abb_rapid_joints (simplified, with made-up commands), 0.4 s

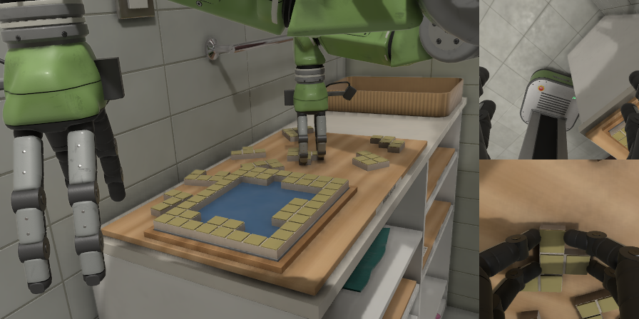R joints 43 -11 46 61 140 119 3, 377 -473 33, 0 0 -100, -7 100 0, 20, tips 19 -23 146, 18 12 143, -18 35 147, -18 -26 146. L joints -8 5 57 49 124 142 -120, 555 132 168, 0 0 -100, 30 -95 0, 126, tips 18 74 147, 18 -74 147, -18 -74 147, -18 74 147. Torso joints 800. Base. Camera 356 451 330, 18 -93 -31, -98 -16 -8
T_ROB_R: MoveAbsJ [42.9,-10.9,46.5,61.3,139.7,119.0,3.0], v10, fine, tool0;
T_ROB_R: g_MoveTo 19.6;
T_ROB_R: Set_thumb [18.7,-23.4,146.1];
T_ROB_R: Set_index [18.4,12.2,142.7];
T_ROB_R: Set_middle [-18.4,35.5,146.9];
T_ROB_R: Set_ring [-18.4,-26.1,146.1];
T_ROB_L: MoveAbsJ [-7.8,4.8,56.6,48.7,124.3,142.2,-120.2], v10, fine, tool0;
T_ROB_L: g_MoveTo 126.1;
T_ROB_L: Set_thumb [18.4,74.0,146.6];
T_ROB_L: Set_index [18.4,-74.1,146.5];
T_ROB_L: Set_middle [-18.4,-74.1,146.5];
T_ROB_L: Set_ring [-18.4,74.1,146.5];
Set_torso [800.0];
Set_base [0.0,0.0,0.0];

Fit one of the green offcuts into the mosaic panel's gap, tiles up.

T_ROB_R: MoveAbsJ [42.9,-12.1,49.3,62.1,137.5,122.7,0.8], v30, fine, tool0;
T_ROB_R: g_MoveTo 4.6;
T_ROB_R: Set_thumb [18.6,-9.8,141.3];
T_ROB_R: Set_index [18.4,4.6,140.0];
T_ROB_R: Set_middle [-18.4,7.5,139.9];
T_ROB_R: Set_ring [-18.4,-5.5,139.1];
T_ROB_L: MoveAbsJ [-7.8,4.7,56.6,48.7,124.3,142.3,-120.2], v10, fine, tool0;
Set_base [0.1,0.0,0.0];
